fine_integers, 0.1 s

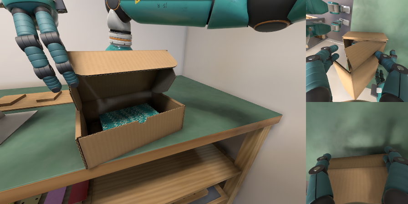R 581 -52 920, 12 11 -99, 10 -99 -10, 126, tips 0 -74 145, 12 73 146, -12 73 146. L 448 42 1009, -16 -20 -97, 97 12 -19, 90, tips 0 54 145, 12 -53 146, -12 -53 146. Base. Head -20 25. Camera 195 -31 1060, 85 -31 -42, -34 -94 0
58112,-5250,91971,-30275,-1426,-1884,12610,0,-7402,14533,1151,7345,14641,-1152,7322,14614,44827,4232,100885,20357,23450,-4052,8953,0,5379,14506,1152,-5269,14633,-1152,-5299,14646,0,0,0,-3436,4367

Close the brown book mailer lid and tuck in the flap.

58101,-5262,91943,-30253,-1362,-1893,12566,0,-7391,14610,1152,7337,14648,-1151,7192,14719,44909,4157,100855,20346,23444,-4019,8842,0,5440,14497,1151,-5276,14714,-1152,-5049,14705,3,0,2,-3434,4367
